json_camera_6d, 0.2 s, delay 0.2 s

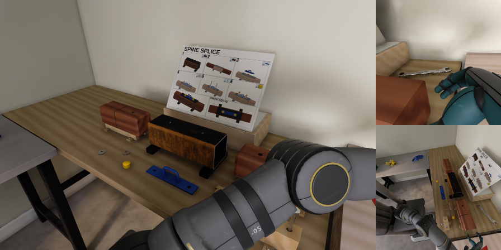R 406 160 576, -60 34 72, 61 -39 69, 56, tips 13 5 105, 18 74 106, 3 74 105. Base. Camera 1348, -2 -88 -48
{"arm": {"position": [0.406, 0.160, 0.576], "rotation": [-0.519, -0.854, -0.028, 0.609, -0.392, 0.690], "gripper": 0.056, "thumb": [0.013, 0.005, 0.105], "index": [0.018, 0.074, 0.106], "middle": [0.003, 0.074, 0.105]}, "base": [0.000, 0.000, 0.000]}

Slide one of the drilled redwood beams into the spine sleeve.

{"arm": {"position": [0.381, 0.167, 0.599], "rotation": [-0.521, -0.853, -0.026, 0.609, -0.392, 0.690], "gripper": 0.057, "thumb": [0.013, 0.005, 0.105], "index": [0.018, 0.074, 0.106], "middle": [0.004, 0.074, 0.105]}, "base": [0.000, 0.000, -0.001]}
